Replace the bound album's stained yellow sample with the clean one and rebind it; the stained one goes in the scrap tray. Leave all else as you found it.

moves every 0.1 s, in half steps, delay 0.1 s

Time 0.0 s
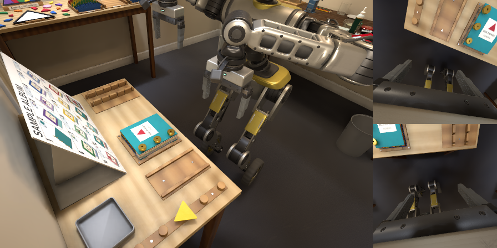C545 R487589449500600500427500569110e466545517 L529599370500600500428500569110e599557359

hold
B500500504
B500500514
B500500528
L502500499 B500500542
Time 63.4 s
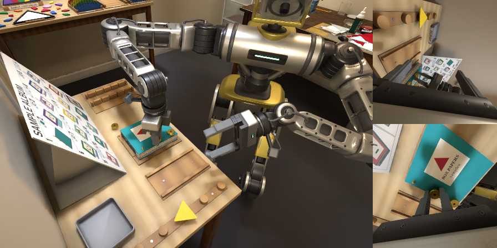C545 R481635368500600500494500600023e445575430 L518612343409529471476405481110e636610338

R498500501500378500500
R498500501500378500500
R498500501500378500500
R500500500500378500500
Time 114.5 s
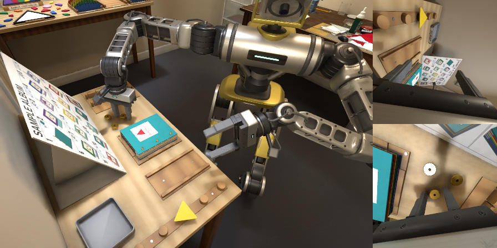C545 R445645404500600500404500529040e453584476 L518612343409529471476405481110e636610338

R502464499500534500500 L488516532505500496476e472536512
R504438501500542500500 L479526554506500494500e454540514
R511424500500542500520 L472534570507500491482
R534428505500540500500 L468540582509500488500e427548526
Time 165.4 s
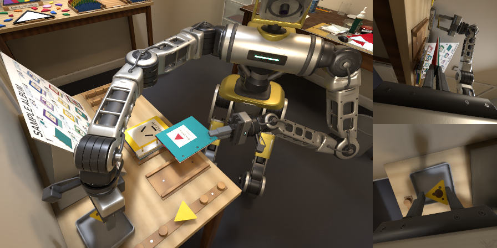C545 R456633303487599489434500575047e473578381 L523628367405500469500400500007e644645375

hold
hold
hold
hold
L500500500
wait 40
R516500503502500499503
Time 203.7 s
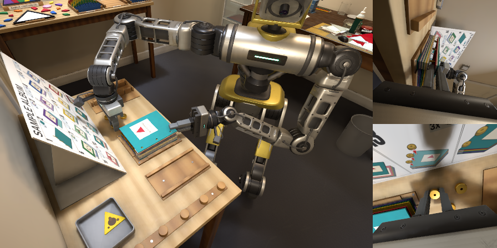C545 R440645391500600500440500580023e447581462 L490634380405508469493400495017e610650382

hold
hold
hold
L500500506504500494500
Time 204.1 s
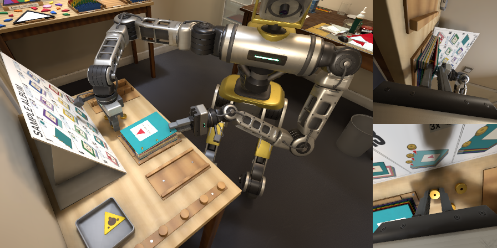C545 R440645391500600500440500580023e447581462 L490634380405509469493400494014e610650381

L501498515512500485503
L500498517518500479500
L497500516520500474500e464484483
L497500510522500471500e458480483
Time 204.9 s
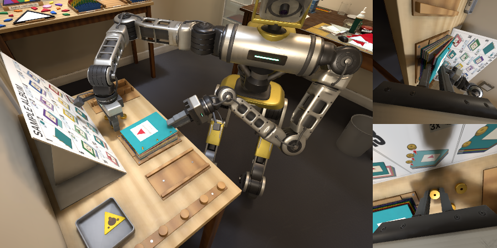C545 R440645391500600500440500580023e447581462 L490634384416549477459414468020e596643377

R500472500500498500500 L501508502509500488500
R500448500500480500500 L505508502504500494500
R505430496500460500500 L508508504
R520424478500452500500 L515502505498500501500
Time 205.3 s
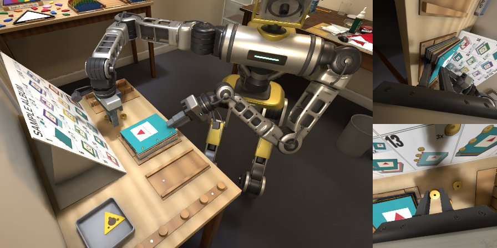C545 R440635391500600500429500570023e447580463 L491636385419554480454418464020e595643378

R540434458500450500500 L525494504497500503508
R557458439500450500500 L545482495498500505500e535508485
R566480430500450500500e486486424 L559474481496500508527e548506474
R570492424500450500500 L555464453493500509500
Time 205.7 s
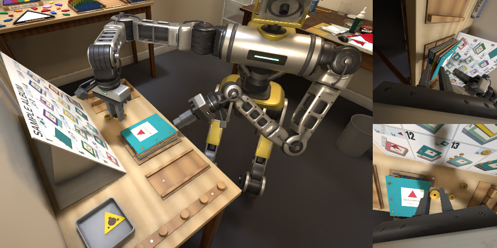C545 R451625379500600500408500540023e445579451 L499633384417551478458416466020e602645375

R570492424500450500500 L544458427491500510540
R568496429500450500500 L537454413490500512540
R563494433500450500500 L535454409490500514540e555480446
R549494448499452498500 L535452409490500514525e557474446
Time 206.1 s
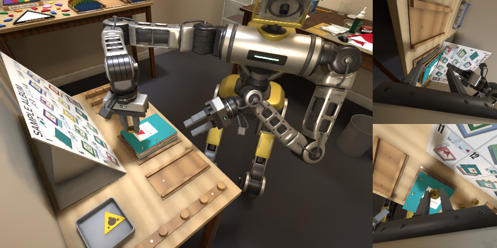C545 R466624364500600500400500503023e444576432 L508623367413542475465410473078e613642365

R534496464499454498500 L535454409490500512525
R515498482497472499500 L535456415490500512500
R504500494498490501500 L531460421491500512507
R500500500 L525468438494500508500
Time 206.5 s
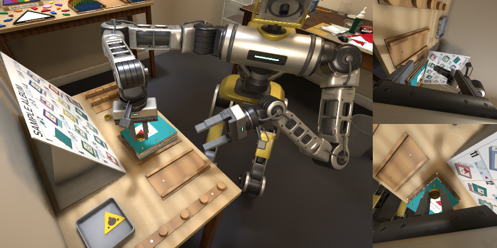C545 R470623359500600499402500482023e445575427 L516614348409532473473406479110e625637357

L516478456496500506500
L509488478
hold
hold
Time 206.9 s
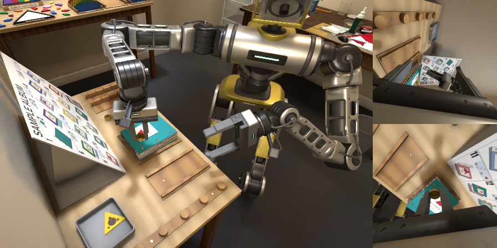C545 R470623359500600499402500482023e445575427 L518611342408529472476405481110e628635355

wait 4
L498502501
hold
hold
hold
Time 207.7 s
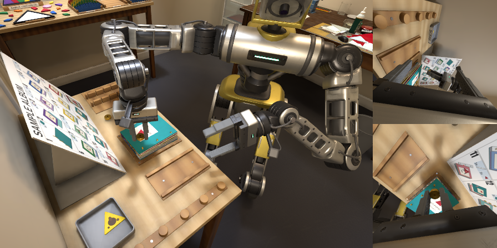C545 R470623359500600500402500482023e445575427 L518611343408529472476405481110e628635355

R500514500
R500530500
R502540499
R502540499
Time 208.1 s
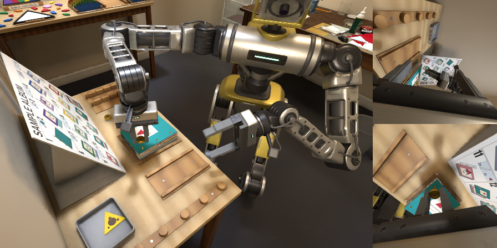C545 R470628359500600500402500482023e445577427 L518611343409529472475405481110e628635355

R502530499
R500520500
R500514500
R500512500
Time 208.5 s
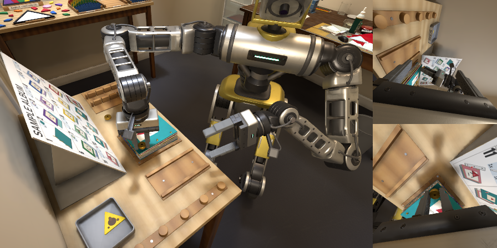C545 R470633359500600500402500482023e445579427 L518611343408529472476405481110e628635355

R500510500
hold
hold
R500500500500550500500e501490502
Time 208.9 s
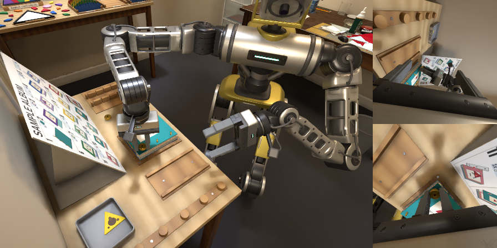C545 R470635359500600500402500482023e445579427 L518611343408529472476405481110e628635355

R500500500500598500500
R500500500500620500500
R500500500500622500500
R500500500500622500500
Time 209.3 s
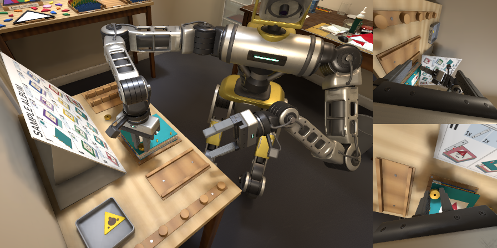C545 R470635359500600500418500557023e445578427 L518611343408529472476405481110e628635355

R500500500500620500500
R500500500500622500500e500496500
R498500501500622500500
R498500501500622500500
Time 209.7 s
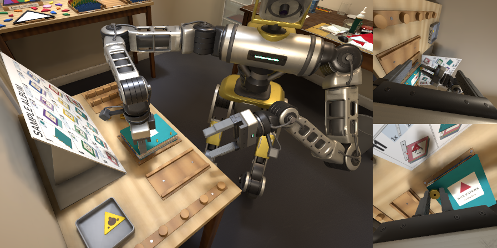C545 R470635359500600500493500600023e445578427 L518611343408529472476405481110e628635355

R498500501500622500500
R500500500500622500500e501496497
R500500500500622500500
R500500500500622500500
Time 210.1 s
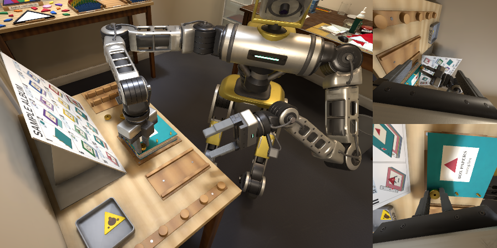C545 R470635359499600500574500568023e445578427 L518611343408529472476405481110e628635355

R500500500500622500500
R500500500500622500500
R500500500499622498500e501494502
R500500500500622500500
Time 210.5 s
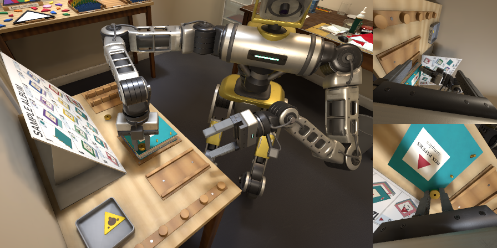C545 R470635359500600500599500485023e445578427 L518611343409529472475405481110e628635355

R500500500500622500500
R500500500500622500500
R500500500500622500500
R500500500500622500500e501496497
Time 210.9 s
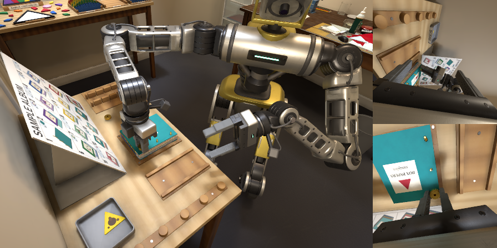C545 R470635359500600500550500413023e445578427 L518611343409529472475405481110e628635355

R502500499500622500500
R502500499500622500500
R500500500500622500500
R500500500500622500500
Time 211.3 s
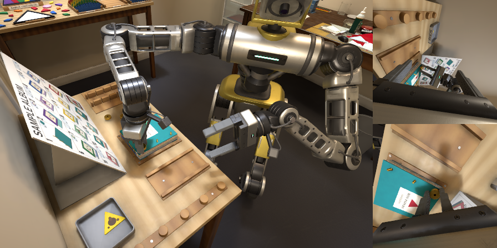C545 R470635359500600500464500407023e445578427 L518611343408529472476405481110e628635355

R500500500500614500500e501492502
R500500500500572500500 Le502498495
hold
R500500500500504500500
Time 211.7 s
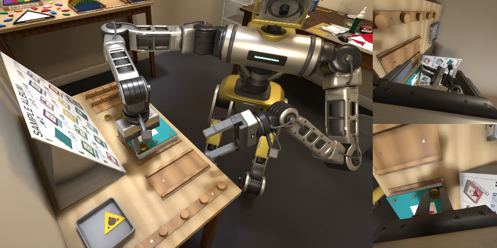C545 R470635359500600500421500439023e445577427 L518611343408529472476405481110e628634354

hold
hold
R500500500500500500510
R500500500500500500507
hold
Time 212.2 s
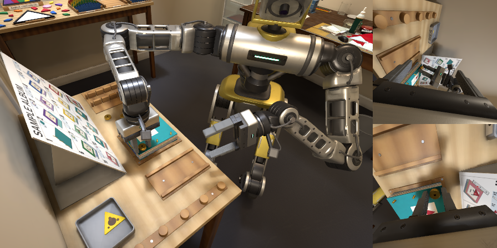C545 R470635359500600500421500439032e445577427 L518611343408529472475405481110e628634354

hold
R500500500500492500500
R500500500500452500500
R500500500500406500500
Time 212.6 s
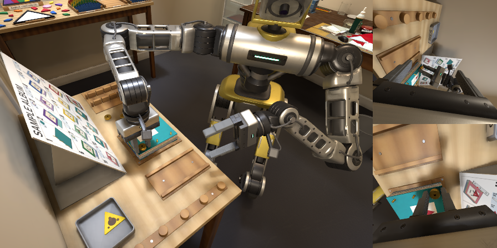C545 R470635359500600500430500429030e445577427 L518611343408529472476405481110e628634354

R500500500500382500500
R500500500500378500500
R500500500500378500500
R500500500500378500500
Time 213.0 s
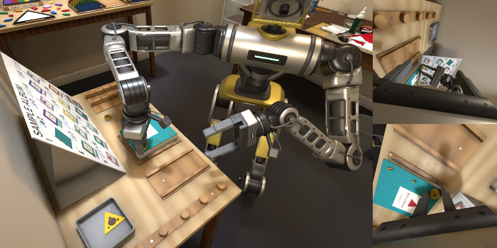C545 R470635359500600500510500401030e445578427 L518611343408529472476405481110e628634354

R500500500500378500500
R500500500500378500500e500498500
R500500500500378500500
R500500500499378498500
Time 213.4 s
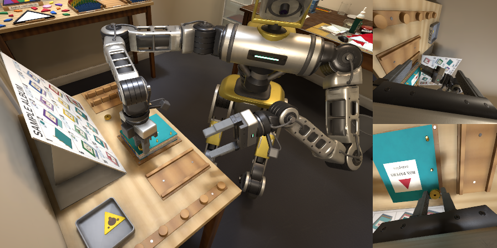C545 R470635359500600500584500446030e445578426 L518611343408529472476405481110e629634354

R500500500499378498500
R500500500498378501500e501496502
R500500500498378501500
R500500500500380500500
